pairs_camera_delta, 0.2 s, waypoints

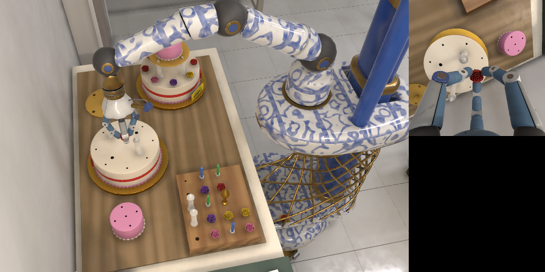R -233 -3 1264, 6 74 66, -68 52 -52, 21, tips 0 -18 146, 16 9 146, -17 10 146. Base. Camera 1217, 0 -61 -79

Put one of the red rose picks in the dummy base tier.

position x=-26 y=-6 z=+4 rotation rx=-0.1 ry=+9.3 rz=+12.4 grip=-15 thumb thumb_x=+0 thumb_y=+12 thumb_z=-6 index index_x=-16 index_y=-9 index_z=-10 middle middle_x=+16 middle_y=-9 middle_z=-8 | base forward=+0 left=+0 turn_left=+0.0
